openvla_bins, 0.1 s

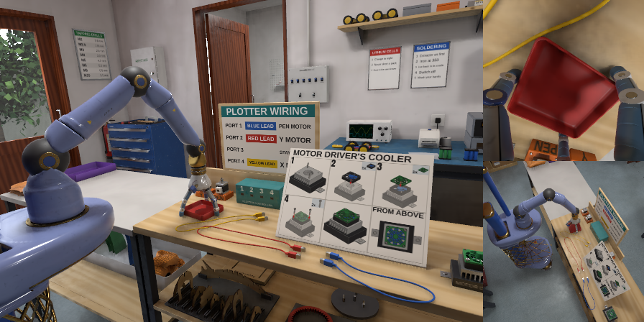R -156 193 1228, 7 97 24, -79 -9 61, 142, tips 0 -77 147, 74 42 145, -65 37 146. Base. Camera 485, -6 -97 -24

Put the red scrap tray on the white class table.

128 128 128 128 128 128 247 128 128 128 128 128 128 126 129 128 128 128 128
